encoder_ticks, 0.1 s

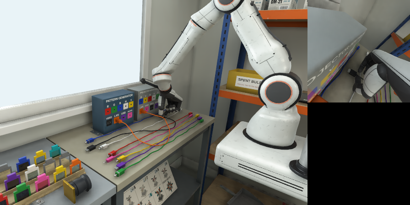R joints -1 30 115 -72 52 120, 589 -124 11, 8 0 -100, 7 -100 0, 5, tips 25 48 155, 26 86 156, 9 62 105, -14 57 94, -31 55 85. Torso joints 486. Base. Camera 6 783 427, 56 -77 -30, -79 -60 6
2040,2387,3359,1233,2644,3416,5,25,48,155,26,86,156,9,62,105,-14,57,94,-31,55,85,486,0,0,2048

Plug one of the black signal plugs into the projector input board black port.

2039,2401,3354,1229,2642,3430,5,24,48,155,26,86,157,9,62,105,-14,57,94,-30,55,85,486,0,0,2048
